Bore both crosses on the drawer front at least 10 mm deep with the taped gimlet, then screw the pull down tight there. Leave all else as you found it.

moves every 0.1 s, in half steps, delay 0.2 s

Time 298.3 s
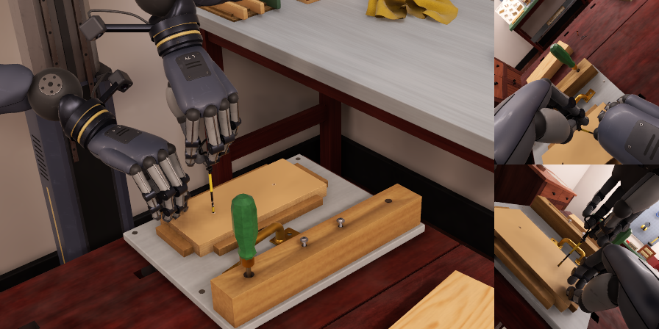C530 R465646471533592479577461450001t516539624i521556625m504556625r488557621l472558610e352595496 L475626469499600500455500589000t513450621i524455623m504445626r488449620l473450609e516585554

L500468502502538500500t501523503i502478503m500487499r500482501l499481500e544468502
Rt499483504 L499458504500546500500t502526503i499479502m501480499r500485501l500479500
L499456506500550500500t501506502i496493501m500498500r500499500l501496500
L501470506502572502500t501504501i497495500m501500500r500498500l501497500
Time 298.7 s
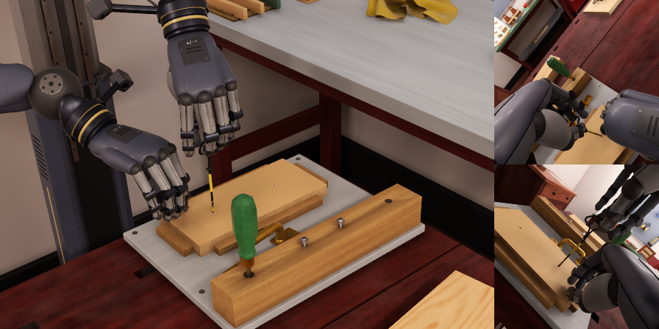C530 R466646471533592479577461450001t515539624i521556625m504556625r488557621l472558610e352594496 L475620470500600500476500597014t514466623i526440625m504434625r488435621l472435609e522581554

L502490508502596502500i497497500m500504500
L506500509500600502500l500497500
L508502508500592502500t500502500
L507502505500588502500e525448482
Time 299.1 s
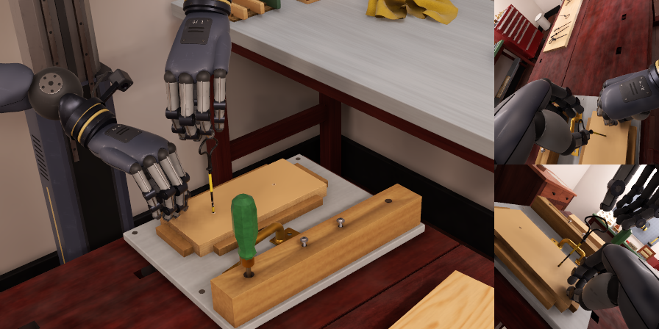C530 R466646471533592479577461450001t515539624i521556625m504556625r488557621l472558610e352594496 L475615472501600501534499594027t515474625i522432625m504431625r488431622l473429609e533571556

L507502503500586502500
L509500502500584502500
L509502502500588502500
L510502500500598502500
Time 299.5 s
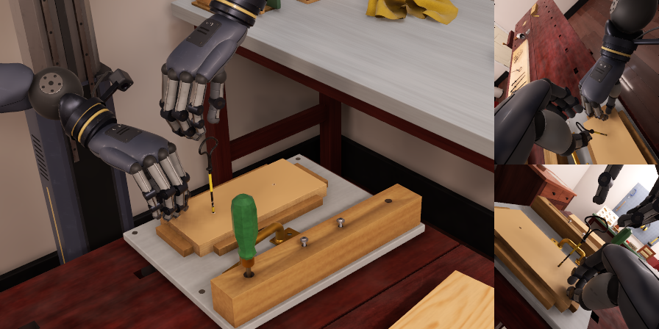C530 R466646471533592479577461450001t515540624i521556625m504556625r488557621l472558610e352595496 L477615474501600500584499555029t515475625i521431625m504431625r488431622l473429609e538561553

Rt500482502 L510500498500606500500
L511500495500612500500e435474414
L511500495500606500500e432470419
L505500497502566500500e454480449
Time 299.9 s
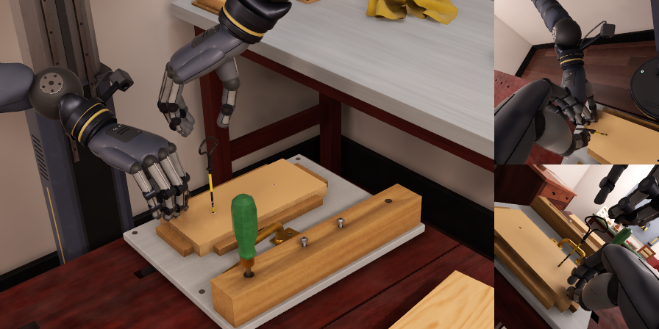C530 R466646471533592479577461450001t515539624i521556625m504556625r488557621l472558610e352595495 L479615474500600499599500484029t515475625i521431625m504431625r488431622l473429609e531559541

hold
hold
Rt498483504
L502502500500500500500
